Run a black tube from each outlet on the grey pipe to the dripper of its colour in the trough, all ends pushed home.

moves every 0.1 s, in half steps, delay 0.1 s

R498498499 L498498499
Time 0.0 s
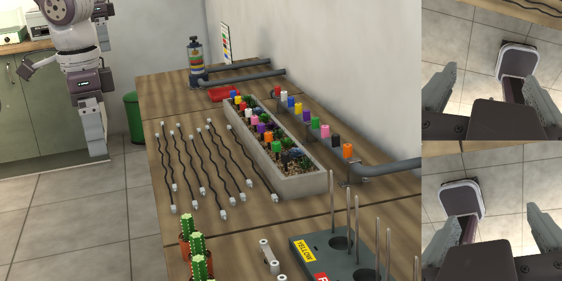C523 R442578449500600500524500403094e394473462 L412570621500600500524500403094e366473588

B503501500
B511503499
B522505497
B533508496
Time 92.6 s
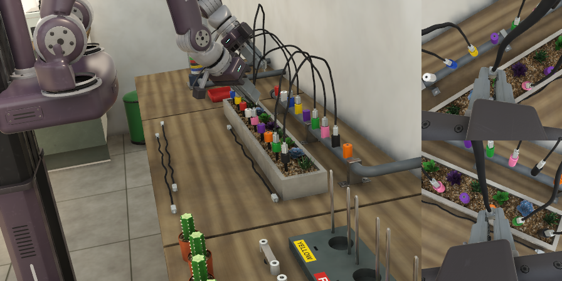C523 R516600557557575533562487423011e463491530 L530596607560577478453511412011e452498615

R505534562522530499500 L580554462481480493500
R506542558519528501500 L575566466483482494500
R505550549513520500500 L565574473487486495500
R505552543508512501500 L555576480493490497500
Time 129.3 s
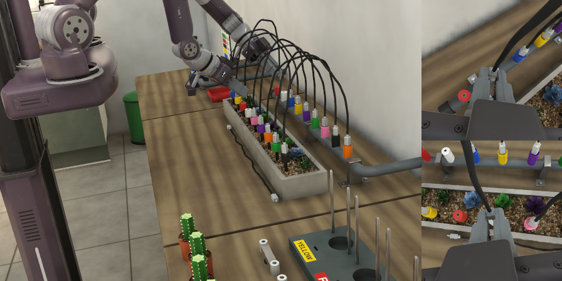C523 R512614608563571531543500410011e462506579 L543618651557571459443499418011e463528656

R501514503503500499500 L501518481
hold
hold
R499498497
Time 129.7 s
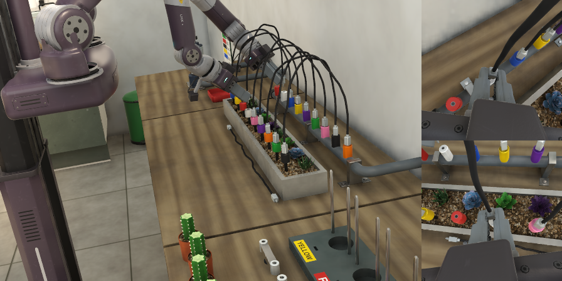C523 R512616609564570532543501410011e463508580 L543620650557571459443499418011e463530655

L499498497
hold
hold
R500498496
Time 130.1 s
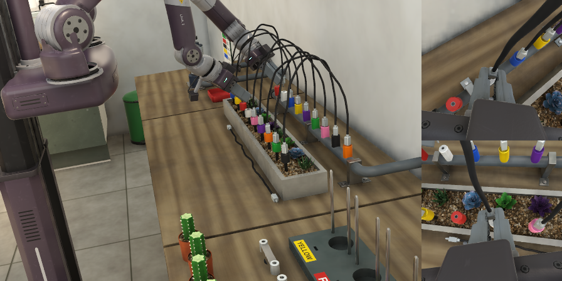C523 R512616609564570532543501410011e463508580 L543620650557571459443499418011e463530655

hold
R499498497
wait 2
R496502499 L499500497
R496506499 L499504497501498498500
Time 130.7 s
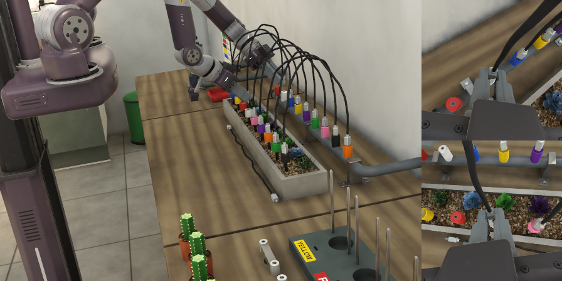C523 R512616609564570531543501410011e463508580 L543620650557571459443499418011e463530655

R496510499 L499510497
R495514496 L497512497
R495516496 L497514497
R496514499 L499512497
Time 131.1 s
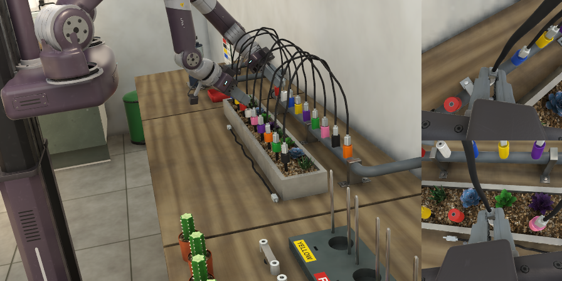C523 R512619608564570531543501410011e464511581 L543623650558571460444499417011e464532655

R498512499 L499510497
R498510499 L497510497
R496506499
R496506499499498502500 L498506499
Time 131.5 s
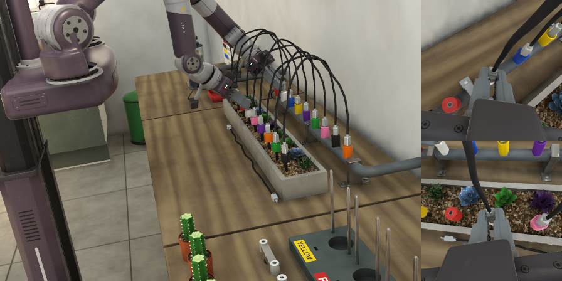C523 R512621609564570532543501410011e464513581 L543624650559570460444500417011e464534655

hold
R498506499
hold
R496504499499500502500
hold
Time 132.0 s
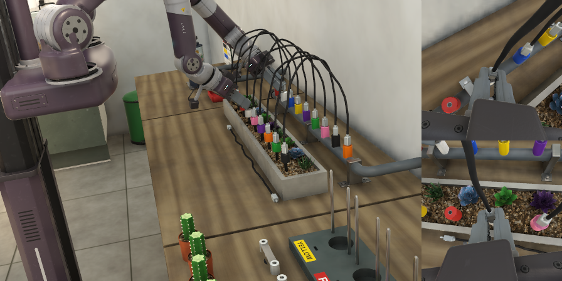C523 R512621609564570532543501410011e465513581 L543625650558570460444499417011e464535655

hold
R498506499 L499506497
R498510499 L499510497
R498516499499500504500 L499516497
R500522500498500506500 L500522496503500503500
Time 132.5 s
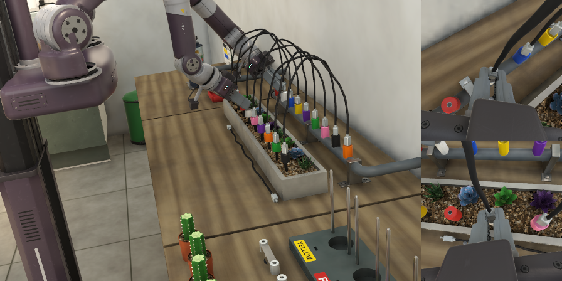C523 R512621609564570531543501410011e465514581 L543625650559570460444500417011e464536655

R500526500 L501526496
R502532501497498507500 L502532494502500505500
R502534501 L502532494500500506500
R502532501 L502530494
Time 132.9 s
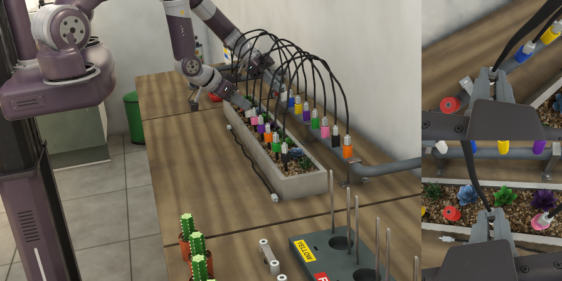C523 R512623609565570531543500410011e465516582 L543626649559570460444500417011e464538655

R502530501
hold
hold
R500514500498498506500 L500516496500500504500
R498502499 L499502497499500502500
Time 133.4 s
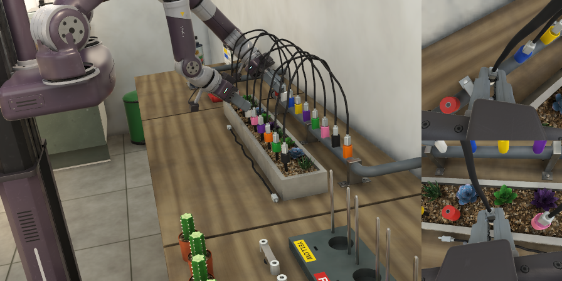C523 R512623609564570532544501410011e465516582 L543626649559570460444500417011e464537655

R498498499499500504500 L499500497
R498498499499500502519 L499500497501500503519
hold
hold
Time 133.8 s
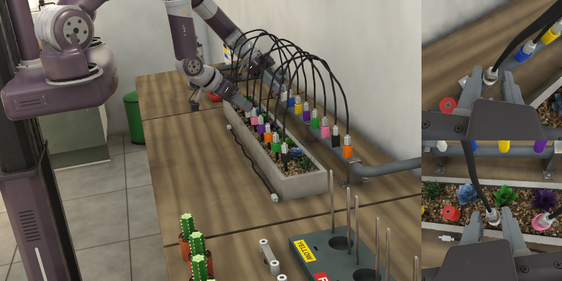C523 R512623609563571531544501410030e465515581 L543627649558571460444499417030e464536655

R497498497 L496496499501500498500
hold
hold
R497498497 L496496499
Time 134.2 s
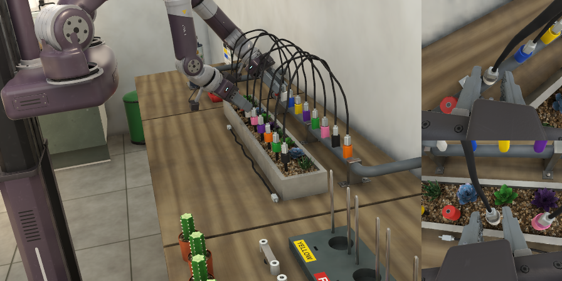C523 R512623609563571531544501410030e465514581 L543626650558571460444500417030e464536655

R491492495 L491490501
R485482490 L485482507
R472470483498498499500 L474468518
R461460479496496500500 L465460530502500501500
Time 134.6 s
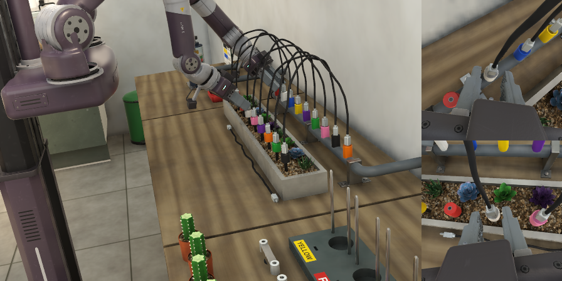C523 R508618606563571531545500410030e463511581 L540622653559571460444500417030e462531656

R460464475488492504500 L463458542508502501500
R469474469481486506500 L465464553515504501500
R477486464476480508500 L465472560518506503500
R483496460473478509500 L461480560520506503500
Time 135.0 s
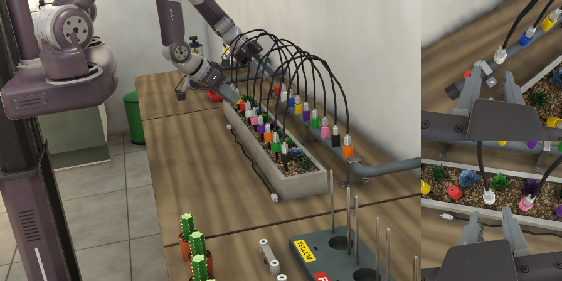C523 R501614600556578527555490417030e460502577 L532615664557575466442508419030e458522661

R488504453471478509500 L451484557522506504500
R490508447469478508495 L443486551526508505512
R490510441469478510500 L436488540528508506500
R491512437471478510500 L433490531530510507500e468464494
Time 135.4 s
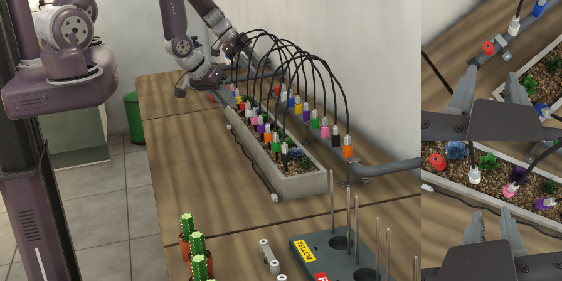C523 R500616589547586518568477431025e462498572 L520613675553582478437520425042e452514664

R493514431471478509500 L429496518531512507500
R497516428471478509500 L429498508533512510500
R499516429471478509500 L429500495532512512500
R497516428471478509500 L432504483534514513500
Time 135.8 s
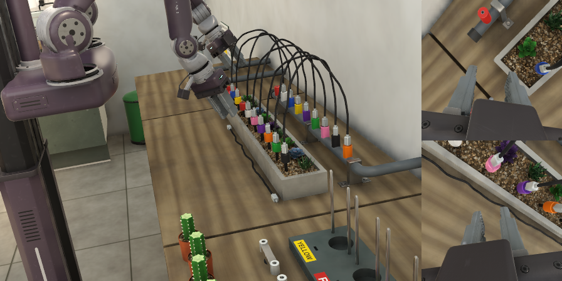C523 R499619574539592506580469449025e466498566 L506613676547588493430532437042e445506660

R495514432474480507500 L435508474536514513500
R497514435474480507500 L440510467535514515500
R496514437476482508500 L444512460532516516500
R498512442476482506500 L450512456532516516500
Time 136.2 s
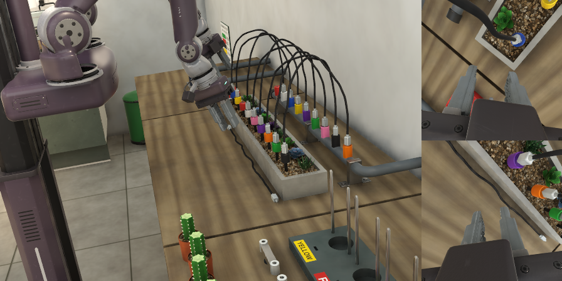C523 R499622563534594496588467465025e471499561 L495615671539592508421538451042e440503649

R499512444476482506500 L457514454532516516500
R500512449479484505500 L461514451532516518500
R498512452481484506500 L465516451530516517500
R498512454481486506500 L469518450530516517500
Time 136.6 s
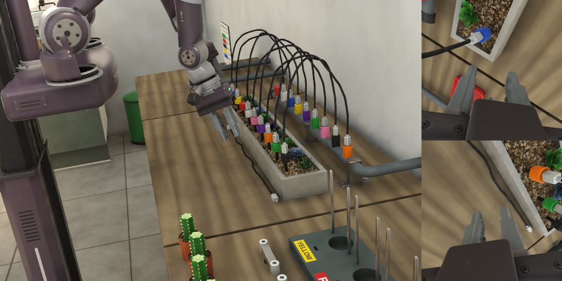C523 R499625552531594486593467482025e475502558 L487618661530592525412537470042e440502638

R500510460482486504500 L475518452527514519500
R500510466483488504500e510510497 L479516458525514518500e543510452
R500506477486490503500e510512497 L486512469519510513500e532510461
R499504485491494501500e508508501 L490508481512506507500e519510473
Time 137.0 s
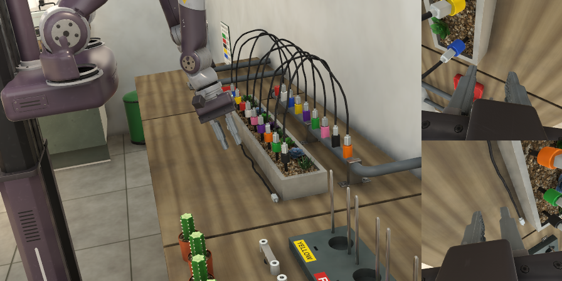C523 R499627545529593478595469494025e477505556 L483621652523589539406530485042e447504629

Re504504500 L493502491
L495500496502502501500
R497498501500500500500
hold
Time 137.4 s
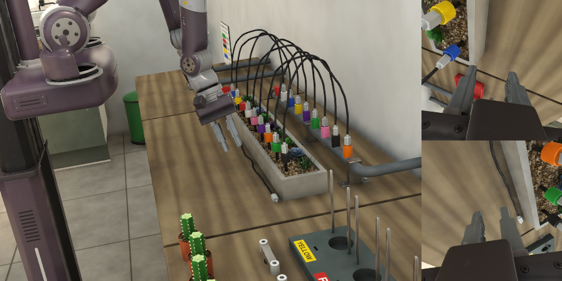C523 R499627544529593476595469495025e478505556 L482622651522588542405530488042e448505627

hold
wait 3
R496498500
hold
hold
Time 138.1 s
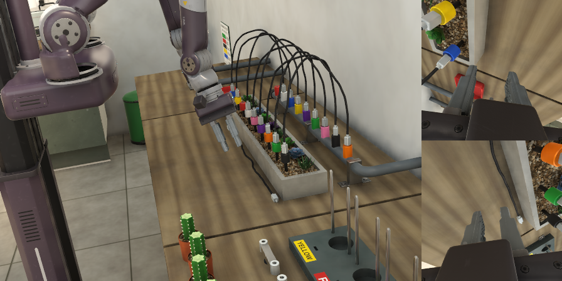C523 R499627544529593476595469495025e478505557 L483622651522588542405530487042e448505627

hold
B501496500
B504485500
B509469501
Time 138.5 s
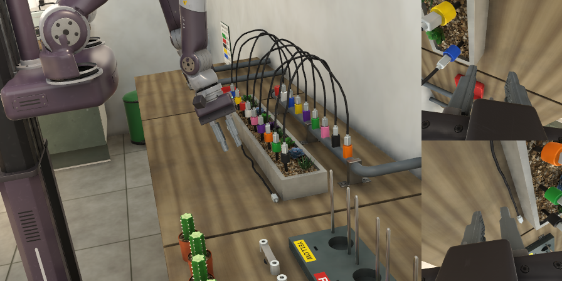C523 R500627542530592476595468496025e479505554 L484622649522588541405530487042e449505625

B513456501
B515449501
B514450501
B512458501
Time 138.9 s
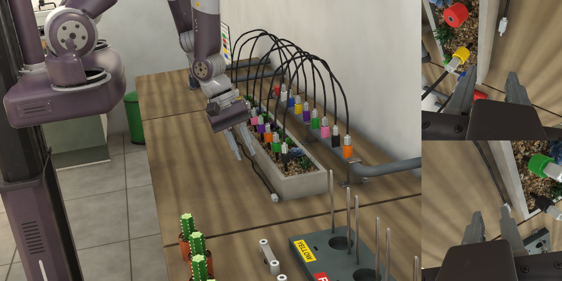C523 R510628523529593477595469495025e488505536 L493622630522588542405529487042e458505606

B508471501
L491500512
hold
hold
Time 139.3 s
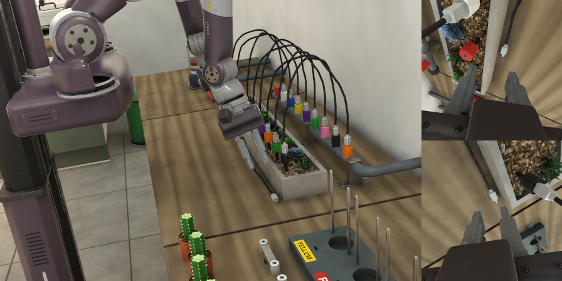C523 R513628517530593477595469496025e491505530 L496622624522588542405530487042e461505600

hold
hold
hold
hold
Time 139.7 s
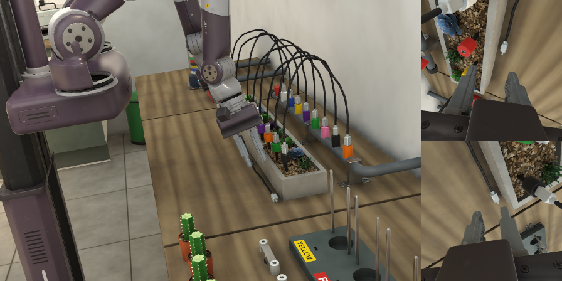C523 R513628517529593477595469496025e492505530 L496622624522588542405529487042e462505600

R497498501
hold
hold
hold
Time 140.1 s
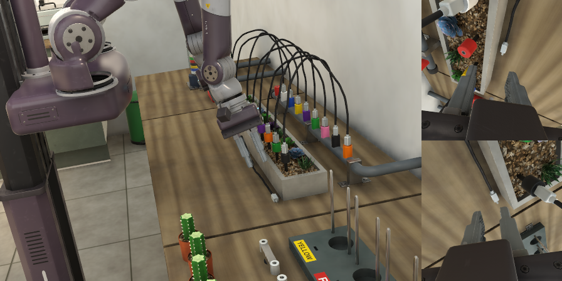C523 R513627517530593477595469496025e492505530 L496622624522588542405530487042e462505600

R500500496498498499500 L496500494504502501500
R499502491496496500500 L494504487509504505500
R499506485492494503500 L493508480514508509500
R501508481490492505500 L491512473520512514500
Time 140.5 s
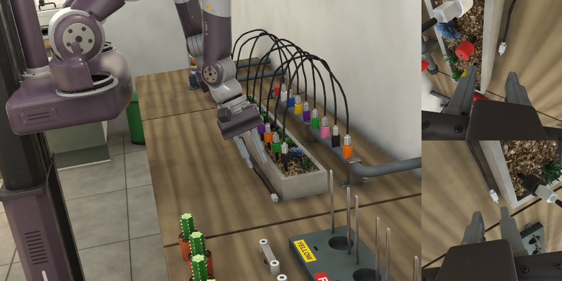C523 R513629515529592474595470500025e492506529 L495623622519586547404526493042e464506596

R502510477488490504500 L490516469523514517500
R502512477486488503500 L493518467525514520500
R503512480486488503500 L494520470526514521500
R503514482486488503500 L495522474526514521500
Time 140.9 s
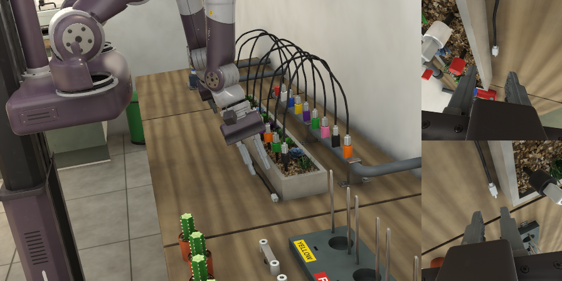C523 R514631511529590467596473511025e494510529 L494627615513578561401511507042e469514585

R506518483487490501500 L498526476523512517500
R509522488489492502500 L500530477518510513500
R507520492 L503528482512508509500
R505516493497498501500 L502522488507504505500
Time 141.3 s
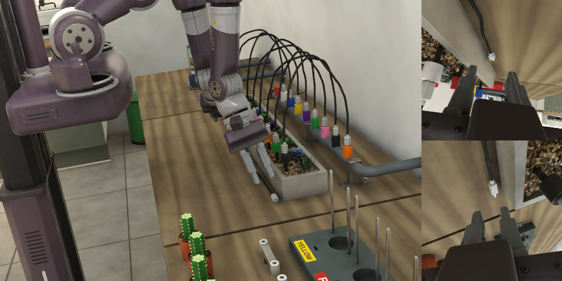C523 R516636508529588463595476517025e497516530 L494633611511571569401501514042e473524576

L500510494501502503500
L498502499
R497498501
hold
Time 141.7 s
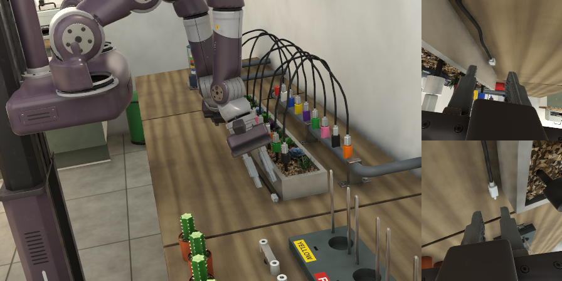C523 R516637508529588463595476518025e497517529 L494634610510571570401500515042e473526575

R499500502
R501506503
R504514501
R506524502
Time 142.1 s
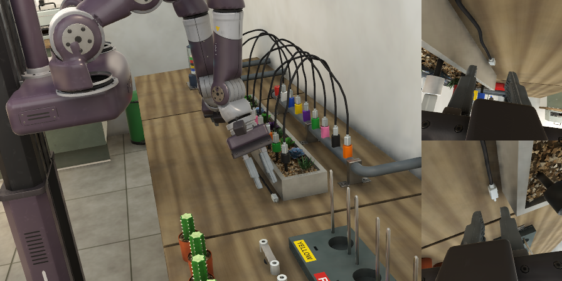C523 R517638508529588463595476518025e498519529 L494634610510571570401500515042e473526575

R507530503
R507528503499500497500
R506524502
R501516503
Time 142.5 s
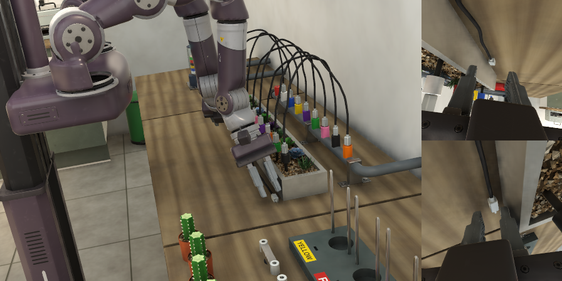C523 R519645509530588462595475518025e499525530 L494634610510571570401500515042e473526575

R501508503
R502506501
hold
R501502498500500500476
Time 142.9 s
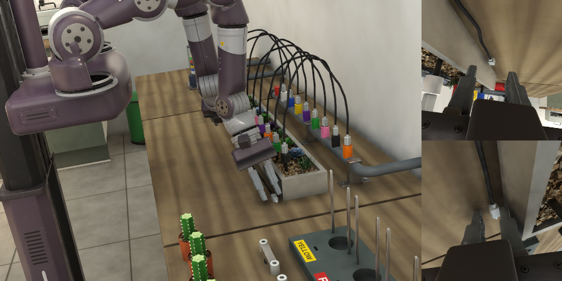C523 R519646509530588462595475518024e499527530 L494634610510571570401500515042e473526575

hold
hold
R500500500
hold
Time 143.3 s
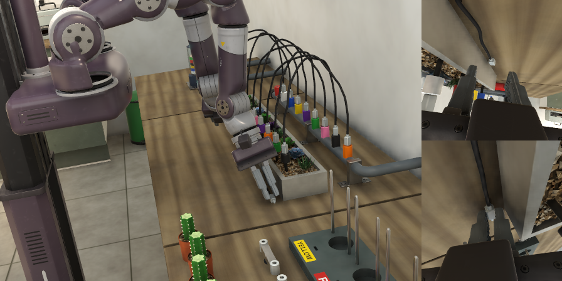C523 R519646509530588462595475518011e499527530 L494634610510571570401500515042e473526575

hold
hold
R496496500500500500500
R487488500501502503500
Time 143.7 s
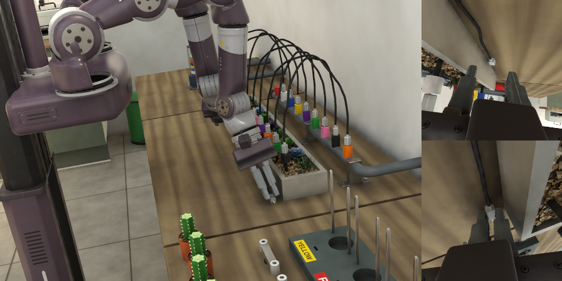C523 R519646509530588462595476518011e499526531 L494634610510571570401500515042e473526575

R471474502501504503500
R456460505500508504500
R438456506502514507500
R423462507501520509500
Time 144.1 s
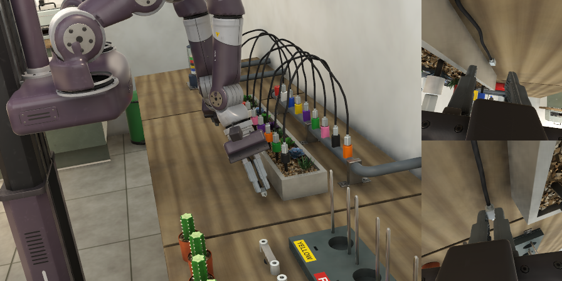C523 R510639510525589462597478512011e496519533 L494634610510571570401500515042e473526575

R412476505500524511500
R406488501501524513500
R403496491501522513500
R405498479501520513500
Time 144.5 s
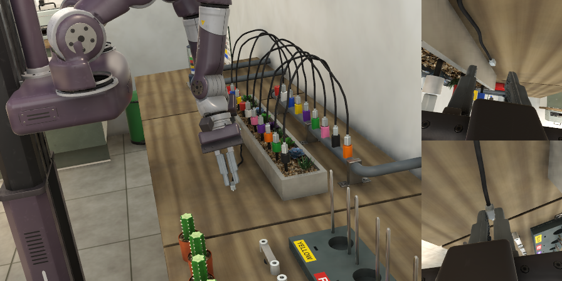C523 R492636510511591460599486496011e493515537 L494634610510571570401500515042e473526575

R419498459500518513500
R436498442500514513500
R454508429500508511500
R471520425499504508500
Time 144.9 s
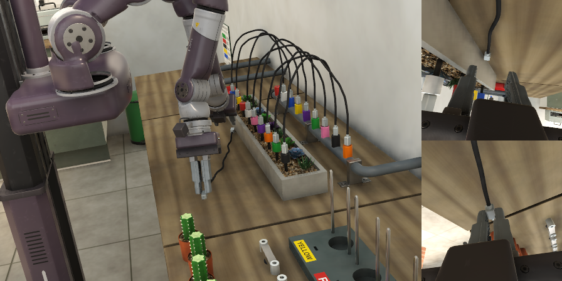C523 R478636499499591460599495486011e496517528 L494634610510571570401500515042e473526575

R482530433497502507500
R490534447498500506500
R493530463499498504500
R494522476
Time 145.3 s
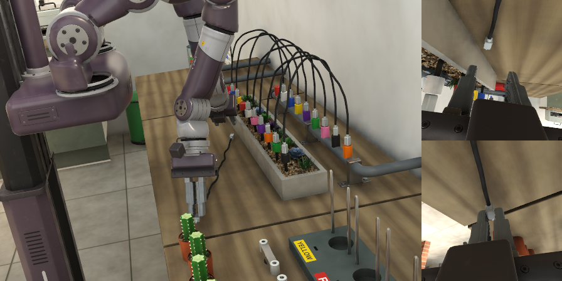C523 R476643487494591459599500485011e501526513 L495634610510571570401500515042e473526575

R498512489
R498504495498500499531
R498500499
hold
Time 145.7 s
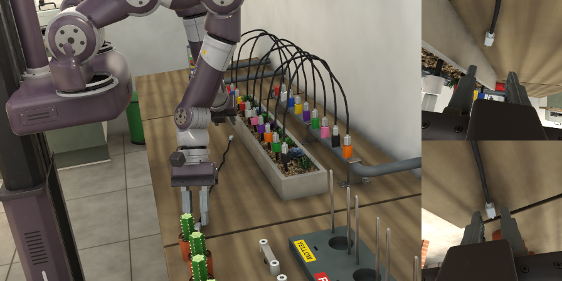C523 R475645485494591458599499486042e501528511 L494634610510571570401500515042e473526575

hold
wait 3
R497492501
R497486501497500501500
R499478502493500502500
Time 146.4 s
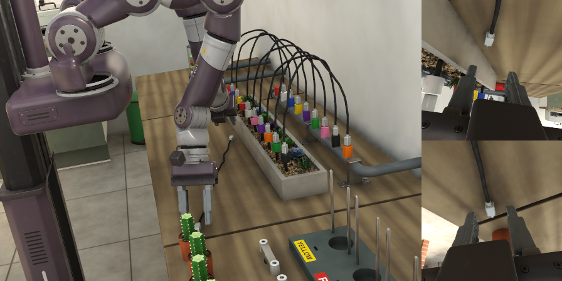C523 R475644485494590457599500486042e501527512 L494634610510571570401500515042e473526575

R499474502484500503500
R499474502475500503500
R497478501469500503500
R497480501466500504500
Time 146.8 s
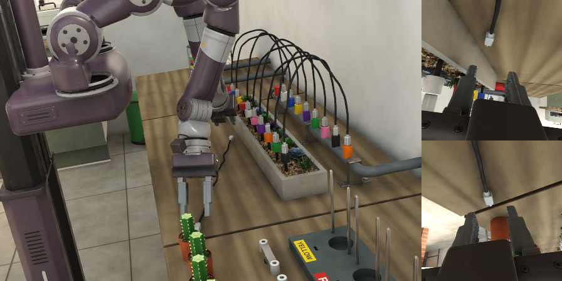C523 R476639485492582444599499486042e500526523 L494634610510571570401500515042e473526575

R497482501468500505500
R497486501477500504500
R497490501487500501500
R497494501493500502500
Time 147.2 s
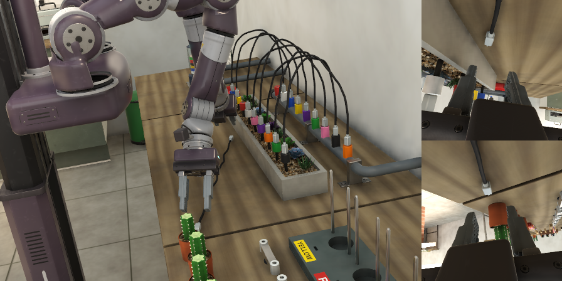C523 R476636486490571430599500486042e499529533 L494634610510571570401500515042e473526575

hold
hold
hold
R498506499501500498483 L502506501501502498483
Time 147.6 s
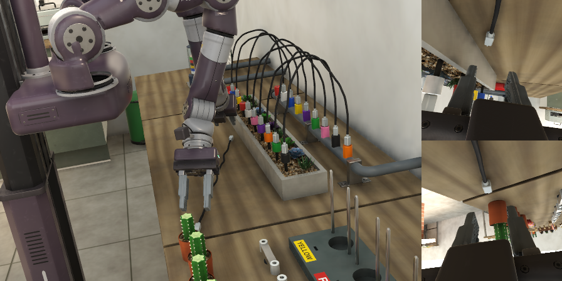C523 R476636486490571430599500486039e499529533 L495635610511571570401500515042e473526575

R498516499501502498500 L506516500
R496526499 L509528499500504500500
R496534499500502500500 L511536498500506500500
R498534499500502500500 L510536497500506500500
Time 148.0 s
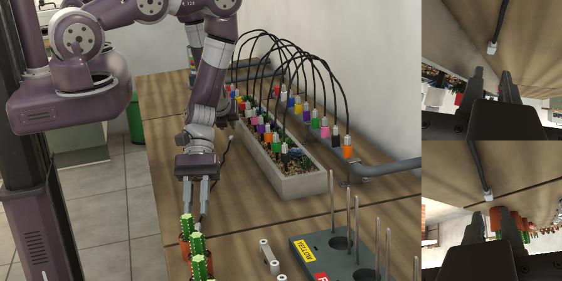C523 R475643485489571430599500484025e499535533 L497641610513570570402500518025e474532575

R498528499 L505530498
R497520501 L500520500
R497512501 L498512499
hold
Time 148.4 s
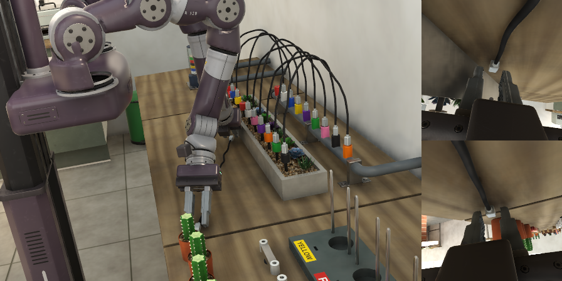C523 R475647485489571430599500484025e500540533 L497645610513571570402500519025e475537575

hold
R497500501500500500475 L499498502500500500475
hold
hold
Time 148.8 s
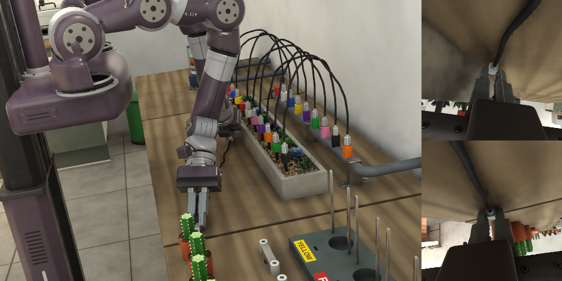C523 R475647485489571430599500484011e499540533 L497645610513571570402500519011e475537575

hold
R498498499
hold
L496498500
R498492499501500498500 L489492502498500499500
R498484499503500497500 L477484504496500499500
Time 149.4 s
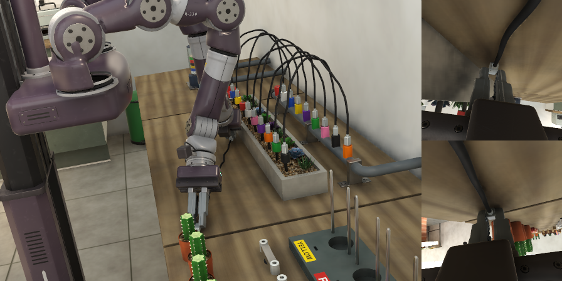C523 R476646485489571430599499484011e500540533 L497645610514571569402500519011e474536575

R499470502507500494500 L456470509494500500500
R501458503511502489500 L439458513489500502500
R503450510516502485500 L430448521482500502500
R504446519520502482500 L428444526478498502500
